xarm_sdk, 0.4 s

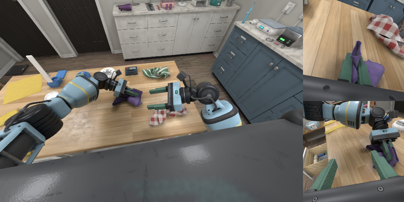R 401 -57 1018, 25 92 -31, 96 -27 -1, 70. L 552 7 884, -23 -87 -44, -97 18 15, 8. Base. Head -10 55. Camera 141 -12 1380, 57 -10 -82, -17 -99 0
right.set_servo_cartesian([401.3, -57.5, 1018.3, -177.8, -71.8, 72.3])
right.set_gripper_position(541)
left.set_servo_cartesian([552.4, 7.2, 883.5, 161.4, -62.4, -84.0])
left.set_gripper_position(61)
base.move(0.0, 0.0, 0.0)
head.move(-9.9, 54.9)

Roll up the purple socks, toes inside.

left.set_servo_cartesian([552.3, 0.1, 879.9, 161.4, -62.3, -83.9])
left.set_gripper_position(51)
base.move(0.0, -0.1, 0.0)
